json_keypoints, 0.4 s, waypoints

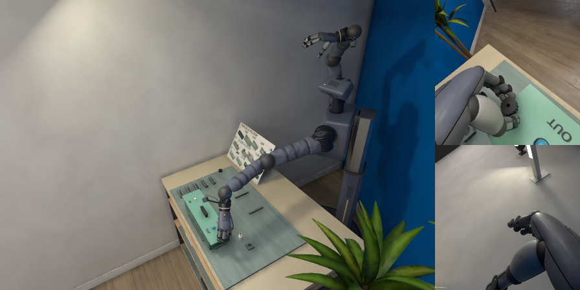R 222 9 826, 68 7 -73, 59 54 60, 96, tips 15 -12 123, 21 106 124, 4 106 125, -13 107 122, -28 104 102. L 399 851 109, 18 17 -97, 64 -77 -2, 26, tips 15 -24 124, 24 -64 126, 7 -65 126, -10 -40 66, -21 -39 59. Base. Camera -142 1558 1219, 48 -70 -53, -85 -52 -10
{"right": {"points": [140.8, -0.1, 913.1, 188.3, -22.7, 790.6, 256.6, 39.8, 860.5], "thumb": [14.9, -12.1, 123.1], "index": [21.1, 105.6, 124.2], "middle": [3.9, 106.3, 125.3], "ring": [-12.5, 106.7, 121.6], "little": [-28.1, 104.4, 102.2]}, "left": {"points": [377.5, 830.9, 224.9, 413.4, 833.6, 108.1, 384.0, 868.7, 108.9], "thumb": [15.1, -23.8, 124.5], "index": [24.0, -63.7, 125.8], "middle": [6.7, -65.3, 126.2], "ring": [-9.7, -39.8, 65.8], "little": [-21.2, -38.6, 59.5]}, "base": [0.0, 0.0, 0.000]}

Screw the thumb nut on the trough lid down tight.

{"right": {"points": [140.6, -0.3, 913.0, 188.1, -22.8, 790.5, 256.4, 39.6, 860.5]}, "left": {"points": [382.8, 845.7, 226.6, 403.4, 838.4, 107.8, 395.6, 864.2, 107.9], "thumb": [17.1, -43.8, 119.4], "index": [21.8, -55.2, 121.7], "middle": [5.4, -55.4, 121.1], "ring": [-9.7, -40.4, 62.6], "little": [-20.2, -38.7, 56.7]}, "base": [-0.1, 0.0, 0.000]}
